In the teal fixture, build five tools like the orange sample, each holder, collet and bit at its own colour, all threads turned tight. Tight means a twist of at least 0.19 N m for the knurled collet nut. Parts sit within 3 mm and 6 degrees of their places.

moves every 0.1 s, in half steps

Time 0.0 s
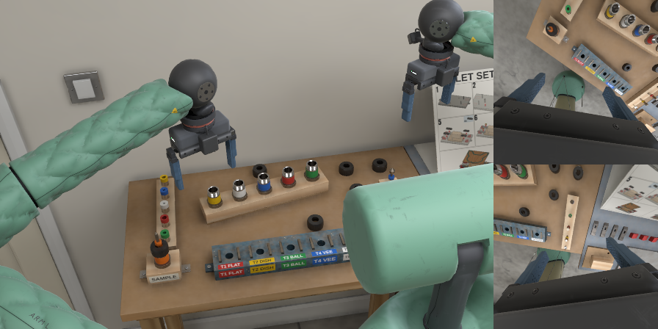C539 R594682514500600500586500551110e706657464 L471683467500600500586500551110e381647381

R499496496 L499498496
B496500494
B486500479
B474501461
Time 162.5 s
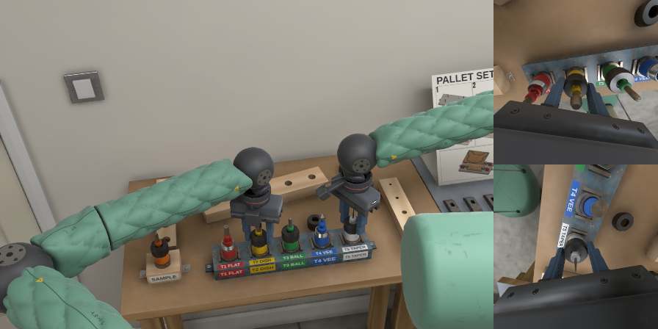C539 R551741482500600500447500585041e671646473 L495741476500600500594500466042e397675396

R500498498500560500510 L500498498502562500510
R500498498500532500500 L500498498500532500500
hold
hold
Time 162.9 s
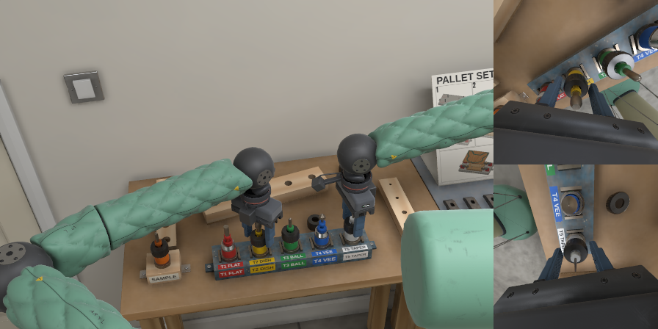C539 R551741483500600500473500596051e670646473 L495742476500600500580499440052e397675396

R500496498502492500500 L500498498502492500500
R499496496502452500500e493508505 L500496498502454500500
R499496496500410500500e491508506 L500496498500412500500
R500498498500388500500 L500496498500388500500
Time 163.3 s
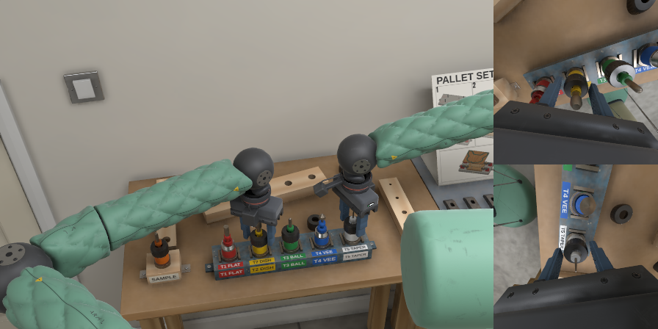C539 R551741482500600500444500583051e670646473 L495742476500600500595500468052e397675396

R500498498500384500500 L500498498500384500500e505506507
R500498498500382500500e493514505 L500498498500382500500
R500496498500384500500 L500496498500384500500
R500496498500382500500e491506506 L500496498500382500500
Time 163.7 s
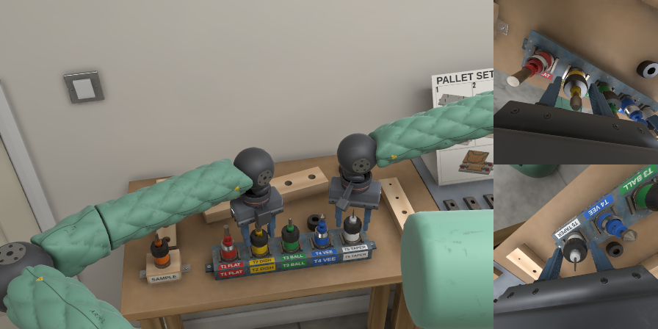C539 R551741483500600500401500515051e671647473 L495741476500600500587500549052e397675396

R501500496500384500500 L499500496500382500500
R500496498502382500500 L500498498500380500500
R500498498502382500500e495516507 L500498498500382500500
R498498498500382500500 L500496498502382500500
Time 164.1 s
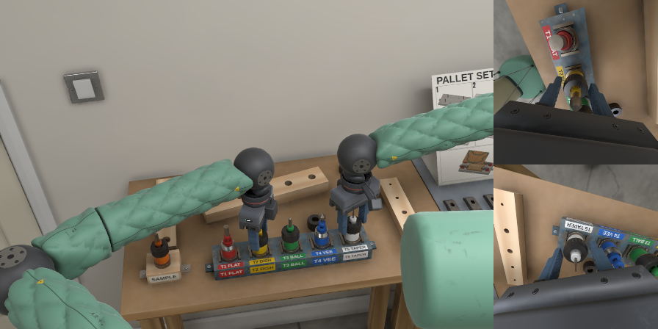C539 R551741483500600500422500437051e672649474 L495742476500600500522500597052e397676397

R500498498500382500500e491510506 L500496498502382500500
R500498498500382500500 L499498496500384500500e503512504
R500496498500380500500 L500498498500382498500
R499496496500382500500 L500498498500380500500e503506504
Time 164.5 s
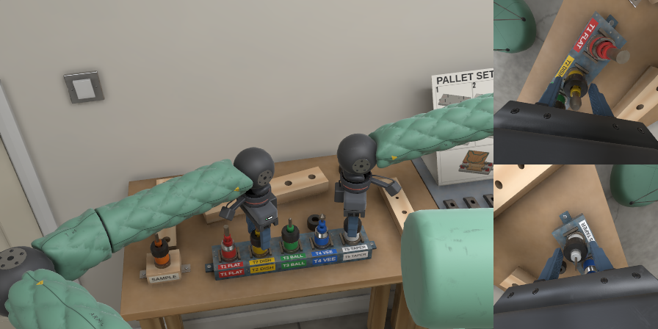C539 R551741483500600500495500400051e672650474 L495741476500600500443500582052e397677396

R500498498500384500500 L500500498500382500500
R500496498500384500500 L502496498500384500500
R499500496500384500500e492514503 L501498496500384500500e503512506
R500496498500380500500 L500496498500382500500
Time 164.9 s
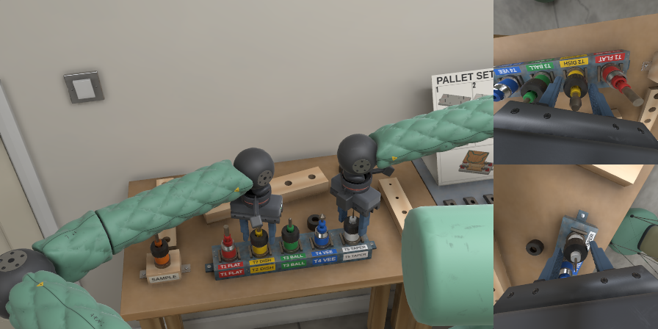C539 R551741483500600500570500429051e672652474 L495742476500600500401500513052e397678396

R500496498500382500500e492508503 L500496498500382500500
R500496498500382500500 L500496498500382500500
R499498496500384500500e491510506 L500498498500384500500e505508505
R500498498500384500500 L500498498500384500500
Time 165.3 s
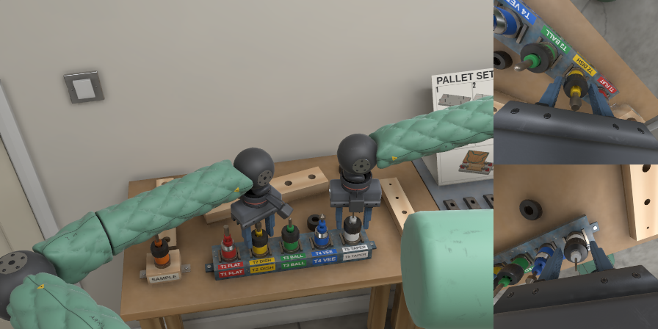C539 R551741482500600500600500505051e672653474 L495742476500600500424500435052e397680396

R500496498502386500500e491510506 L500496498500386500500
R500498498502398500500 L499498496500410500500
R500496498500416500500 L500498498500436500500
R500498498500454500500e488504504 L500498498500468500500
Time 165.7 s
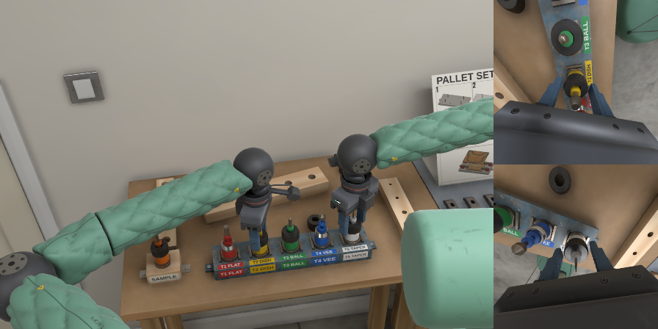C539 R551741483500600500572500569051e673654474 L495742476500600500479500402052e397680396

R500496498500482500500
hold
R499498496500500500460 L499496496500502500460
R500498498500502500460 L499498496500502500460
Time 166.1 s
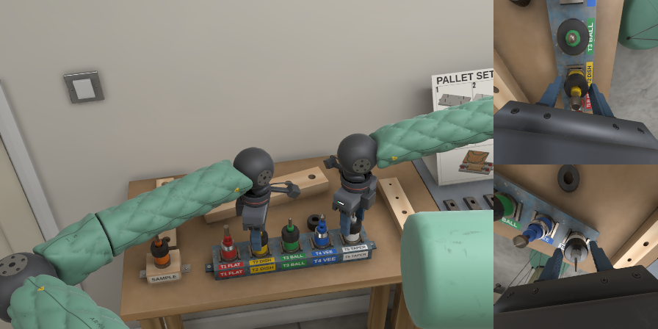C539 R551741483500600500566500575051e673653474 L495742476500600500484500401052e397681396

R500498498500500500460 L500498498500500500460
L500498498500500500490
R499498496500500500490 L500498498502500500490
R499498496500500500490 L500498498502500500490
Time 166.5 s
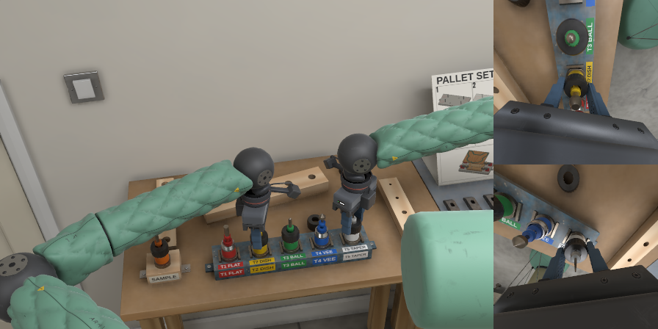C539 R551741483500600500566500575041e673653474 L495742476500600500483500401042e397681396

R499498496500500500490
hold
hold
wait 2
R500498498500540500500 L500498498500538500500
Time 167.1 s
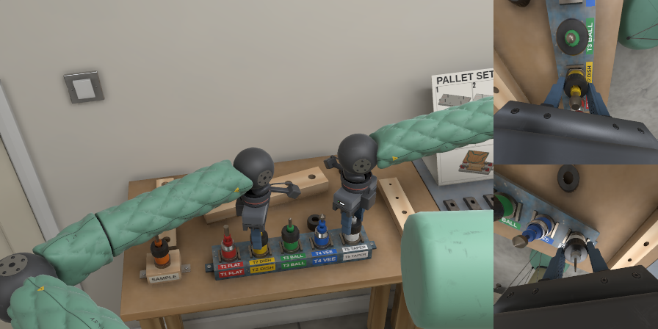C539 R551741483500600500568500574041e673653474 L495742476500600500482500402042e397681396

R500498498500578500500 L500498498500578500500e505496507
R500498498500596500500e491502506 L500498498502596500500
R500498498500598500500 L500498498502598500500
R499498496500600498500e487498506 L500498498500600500500
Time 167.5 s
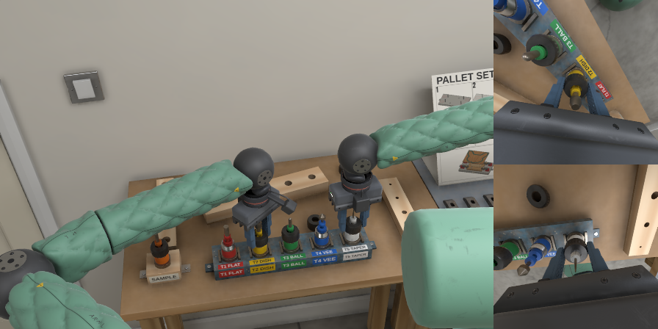C539 R551741483500600500599500515041e673653474 L495742476500600500424500435042e397679396

R499498496500598500500 L500498498500598500500
R499498496500598500500e488500504 L500498498502598500500
R499498496500600500500 L500498498502600500500
R497498496500600500500e489502506 L500498498500600500500
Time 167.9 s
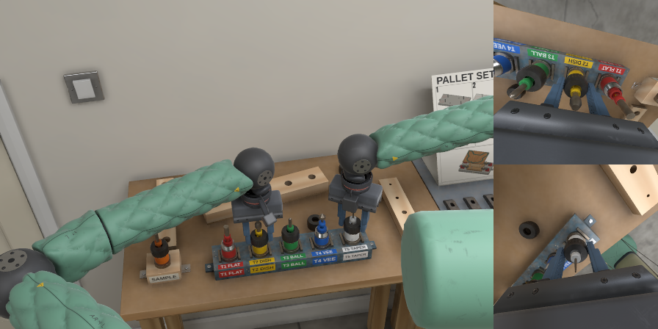C539 R551741483500600500585500448041e672652474 L495742476500600500400500499042e397678396

R497498496500596500500 L500498498500596500500
R497498496500586500500e491502506 L500498498500588500500
R497498496500574500500 L500498498500576500500
R498498498500560500500e487498504 L500498498500558500500
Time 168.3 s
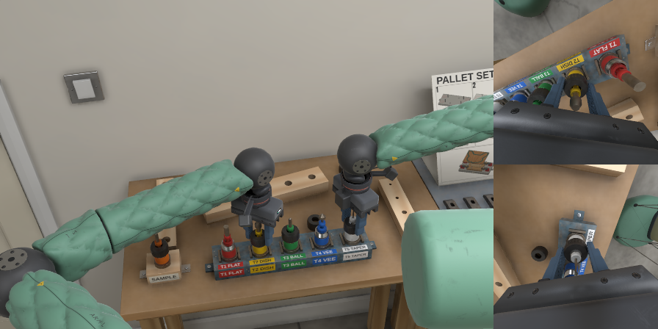C539 R551741483500600501543500410041e672651474 L495742476500600500416500554042e397678396

R498498498500548500500 L500498498500546500500e503504504
R498498498500534500500e491506506 L500498498500534500500
R498498498500524500500 L500498498500524500500e505498507
R500498498500514502500e498514502 L500498498500514500500
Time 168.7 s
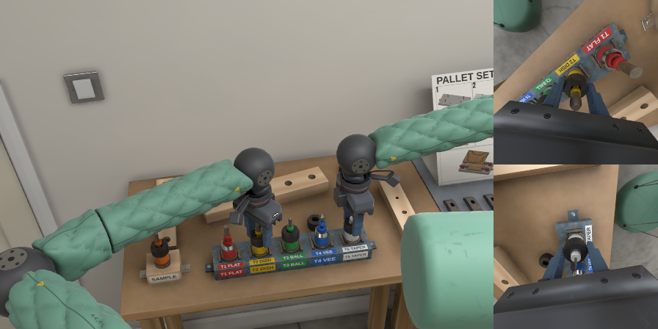C539 R551741482501600500522500402042e672651474 L495742476500600500429500571042e397678396

hold
hold
hold
R500498498500512500500
